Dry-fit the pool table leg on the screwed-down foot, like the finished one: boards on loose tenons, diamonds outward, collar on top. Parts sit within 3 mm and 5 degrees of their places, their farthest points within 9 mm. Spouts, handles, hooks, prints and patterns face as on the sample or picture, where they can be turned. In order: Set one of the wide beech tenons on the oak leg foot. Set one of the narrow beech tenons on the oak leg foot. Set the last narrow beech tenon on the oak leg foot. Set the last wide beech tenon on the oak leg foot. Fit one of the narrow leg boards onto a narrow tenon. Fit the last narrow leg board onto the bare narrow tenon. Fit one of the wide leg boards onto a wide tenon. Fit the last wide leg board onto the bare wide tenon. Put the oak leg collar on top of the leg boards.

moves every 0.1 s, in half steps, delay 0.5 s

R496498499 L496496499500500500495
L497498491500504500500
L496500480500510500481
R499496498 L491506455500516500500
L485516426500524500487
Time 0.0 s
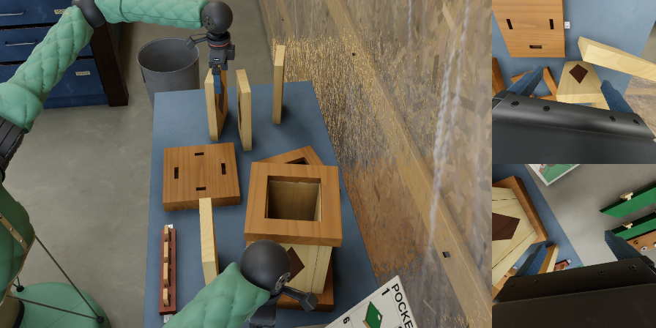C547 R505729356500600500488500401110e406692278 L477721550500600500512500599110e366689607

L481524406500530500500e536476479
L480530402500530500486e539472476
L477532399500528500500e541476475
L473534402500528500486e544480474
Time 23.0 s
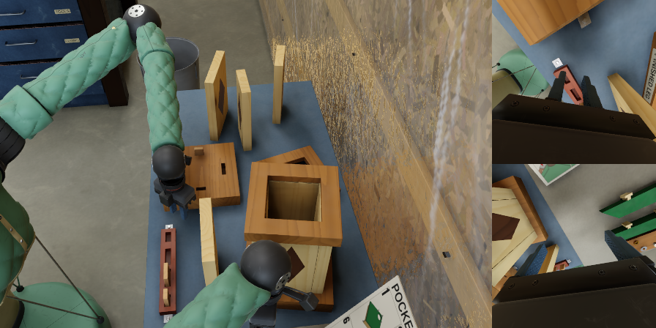C547 R505729356500600500488500401110e406691278 L447768452500600500584500446032e416682571

L493502393498466499500e546496389
L492504401498466499500e540502397
L494508425498472499500e530506417
L495514448498478499500
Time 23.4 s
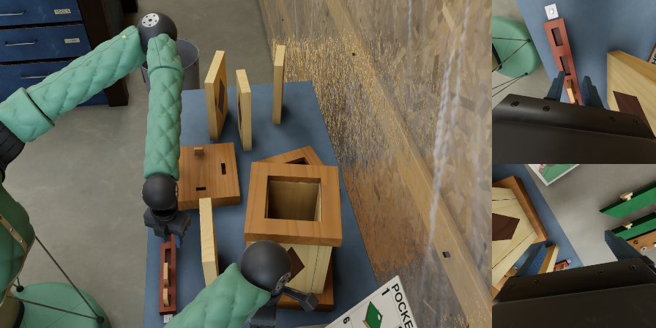C547 R505729356500600500488500401110e406691278 L444769428500600500595500470034e431677548

L498516472498484499500
L499514491500490500500
L498506499500494500500
hold
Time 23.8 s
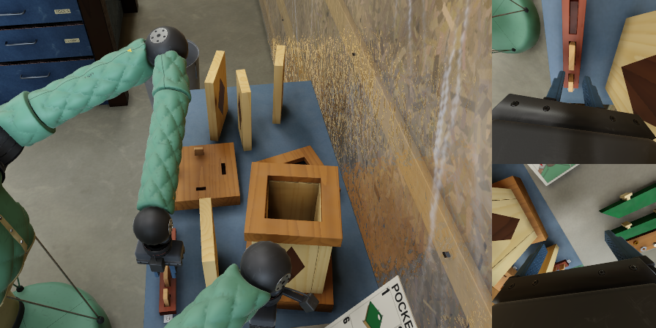C547 R505729355500600500488500401110e406691278 L442770402500600500600500498034e442673520

hold
hold
hold
hold
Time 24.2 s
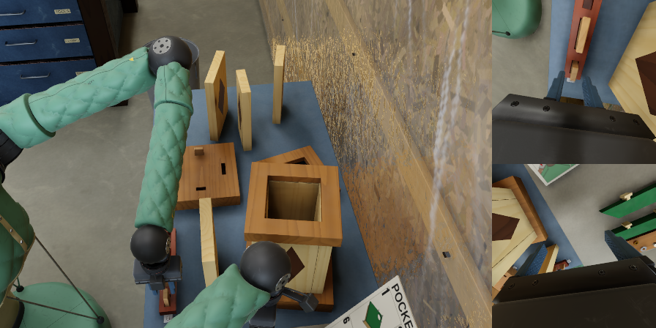C547 R505729355500600500488500401110e406691278 L442774397500600500600500509034e443675515

L499498504
L498498506
hold
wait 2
L499512502
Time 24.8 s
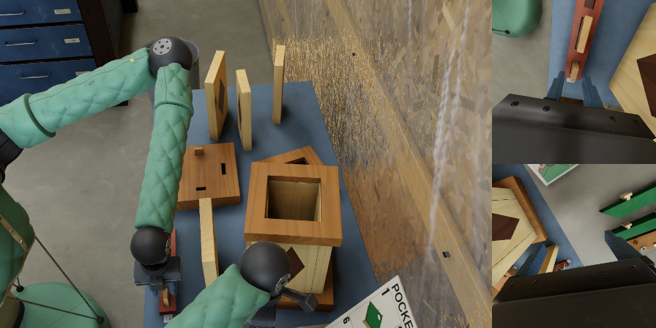C547 R505729355500600500488500401110e406691278 L442774397500600500600500509034e444675515

L499526502
L498532501
L498526499500498500466
L498518501
L498508501
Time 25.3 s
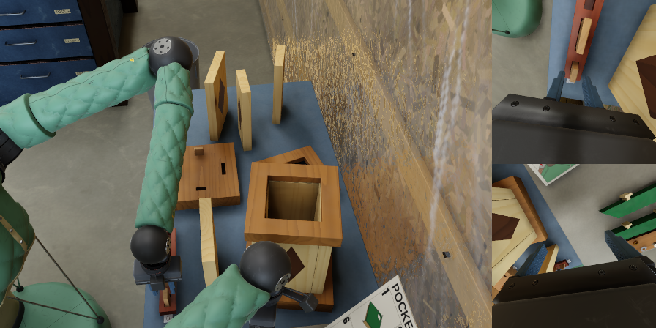C547 R505729355500600500488500401110e406691278 L442774397500600500600500509034e443675515

hold
hold
hold
hold
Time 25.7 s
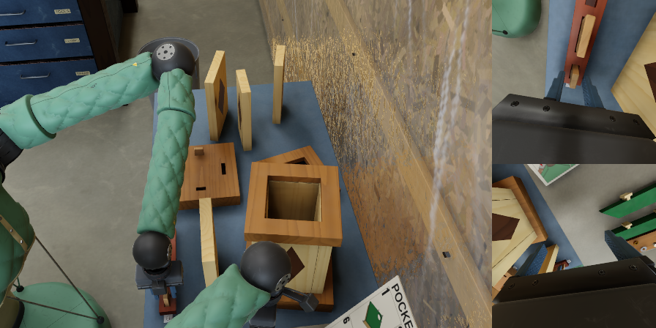C547 R505729355500600500488500401110e406691278 L442781397499600500599501510034e445679514

hold
L499480502e498494499
L499458502499502498500e494484506
L498432506498512499500e489478515
